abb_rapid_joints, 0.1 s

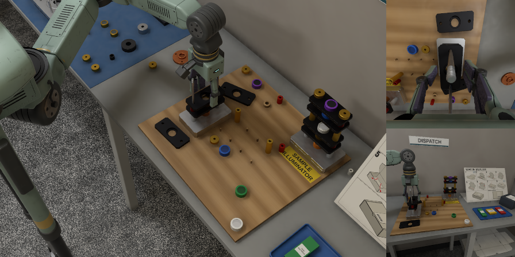R joints -34 101 77 115 74 96 102, 616 -181 919, 0 0 -100, 8 100 0, 59. Torso joints 618. Base. Camera 35 -824 1909, 38 46 -80, 76 -65 -1
MoveAbsJ [-34.1,101.4,77.4,114.6,74.3,96.3,101.8], vmax, fine, tool0;
g_MoveTo 58.7;
Set_torso [618.4];
Set_base [0.0,0.0,0.0];

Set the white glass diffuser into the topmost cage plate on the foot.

g_MoveTo 58.6;
Set_base [-0.1,0.1,0.0];
